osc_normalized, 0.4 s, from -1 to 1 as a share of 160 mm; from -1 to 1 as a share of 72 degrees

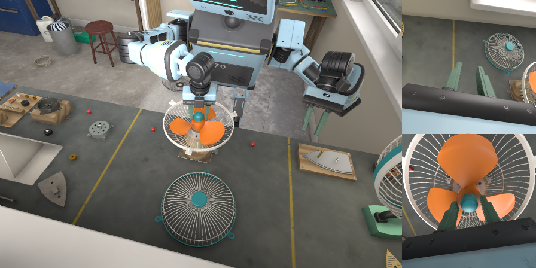R 504 -51 204, 0 0 -100, -22 98 1, 44. L 564 316 296, 69 -15 -71, -21 -98 0, 30. Base. Camera 1091 65 797, -64 -11 -76, -22 97 4

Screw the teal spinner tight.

[0.003, -0.001, -0.001, 0.000, 0.000, 0.002, 0.56, 0.000, 0.000, 0.000, 0.000, 0.000, 0.000, 0.46, 0.000, 0.000, 0.000]
